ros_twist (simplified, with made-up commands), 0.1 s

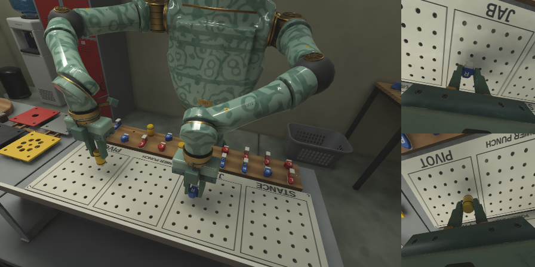R 509 -234 924, -1 2 -100, 1 100 2, 24. L 524 66 890, -1 0 -100, 1 100 0, 26. Base. Camera 862 136 1326, -80 -16 -58, -25 96 8

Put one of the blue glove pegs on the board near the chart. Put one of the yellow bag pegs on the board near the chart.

right_twist: {linear: {x: 0.169, y: 0.022, z: -0.061}, angular: {x: 0.00, y: 0.00, z: 0.00}}
right_gripper: {position: 0.000}
left_twist: {linear: {x: 0.137, y: 0.015, z: -0.041}, angular: {x: 0.00, y: 0.00, z: 0.00}}
left_gripper: {position: 0.000}
cmd_vel: {linear: {x: 0.000, y: 0.000}, angular: {z: 0.00}}
